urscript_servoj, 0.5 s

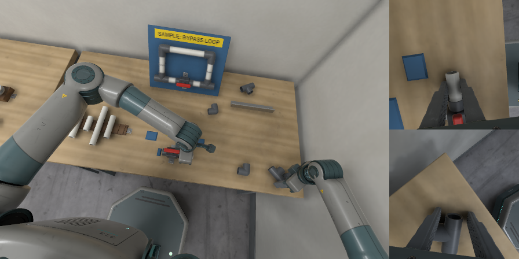R joints 73 93 -86 109 -93 78 -33, 408 -610 16, 0 1 -100, -76 65 1, 52. L joints 89 -7 -100 100 -93 79 -158, 425 -179 22, 0 -1 -100, -100 -8 0, 24. Torso joints 657. Base. Camera 232 -205 819, 37 2 -93, 21 -98 6
servoj([1.2816, 1.6228, -1.5039, 1.9004, -1.6249, 1.3547, -0.5731]) # right
rq_move(152) # right
servoj([1.5615, -0.1300, -1.7530, 1.7450, -1.6201, 1.3856, -2.7538]) # left
rq_move(208) # left
set_torso([0.657])
set_base([0.000, 0.000, 0.0000])

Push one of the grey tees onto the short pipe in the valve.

servoj([1.2830, 1.6240, -1.5004, 1.8990, -1.6203, 1.3604, -0.5766]) # right
rq_move(211) # right
servoj([1.5633, -0.1296, -1.7510, 1.7467, -1.6163, 1.3886, -2.7532]) # left
rq_move(184) # left
set_base([0.000, 0.000, 0.0005])
